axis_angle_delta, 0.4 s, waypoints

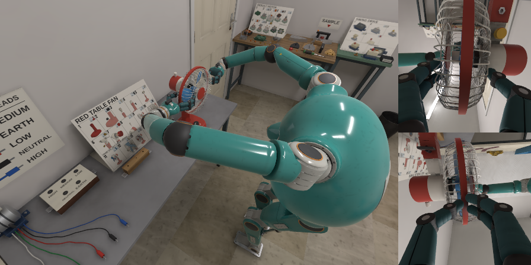R 587 -183 271, -8 100 0, -100 -8 0, 3, tips 0 -10 144, 12 10 145, -12 11 146. L 595 25 278, -1 -100 -4, 100 -1 -2, 74, tips 0 45 145, 12 -46 146, -12 -46 146. Base. Camera 146 624 796, 36 -60 -71, -84 -54 2

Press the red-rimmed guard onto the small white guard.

right position: 0.1 0.1 0.0; gripper: 0.0; thumb: 0.0 0.4 -0.2; index: 0.0 -0.2 0.0; middle: 0.0 -0.2 -0.2
left position: 0.1 -0.1 -0.1; rotation: 0.16 -0.22 0.96 0.7; gripper: 8.6; thumb: 0.0 0.6 0.0; index: 0.0 -0.6 0.0; middle: 0.0 -0.6 0.0
base: 0.1 0.0 0.0
